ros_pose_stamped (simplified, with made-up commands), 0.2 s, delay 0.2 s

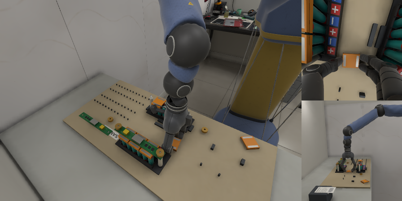R 839 -405 34, -1 1 -100, -100 1 1, 47, tips 0 -37 176, 15 32 178, -15 32 178. Base. Camera 1147 -312 529, -64 -37 -67, -46 88 -5
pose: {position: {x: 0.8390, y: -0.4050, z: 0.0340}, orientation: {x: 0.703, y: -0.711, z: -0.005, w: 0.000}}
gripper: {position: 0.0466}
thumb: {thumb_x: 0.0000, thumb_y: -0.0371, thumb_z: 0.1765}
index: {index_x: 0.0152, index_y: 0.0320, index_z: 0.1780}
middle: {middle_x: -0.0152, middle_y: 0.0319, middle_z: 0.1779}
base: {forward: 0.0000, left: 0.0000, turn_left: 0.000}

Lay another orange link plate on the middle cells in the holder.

pose: {position: {x: 0.8383, y: -0.4058, z: 0.0533}, orientation: {x: 0.704, y: -0.711, z: -0.007, w: 0.003}}
gripper: {position: 0.0310}
thumb: {thumb_x: 0.0000, thumb_y: -0.0304, thumb_z: 0.1756}
index: {index_x: 0.0152, index_y: 0.0280, index_z: 0.1770}
middle: {middle_x: -0.0152, middle_y: 0.0290, middle_z: 0.1774}
